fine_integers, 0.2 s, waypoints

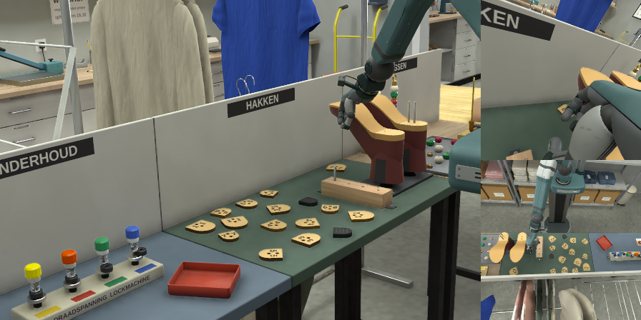R 650 -243 998, 25 18 -95, 69 -72 4, 17, tips 17 25 107, 17 69 108, 6 43 74. Base. Camera -359 1305 1440, 64 -71 -28, -75 -66 -4
64975,-24340,99814,-28065,-11370,-4698,1651,1677,2463,10701,1705,6899,10797,648,4329,7408,0,0,0

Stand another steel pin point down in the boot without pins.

65082,-23988,94907,-28042,-11374,-4773,1685,1673,2471,10699,1707,6906,10792,649,4361,7373,0,0,1
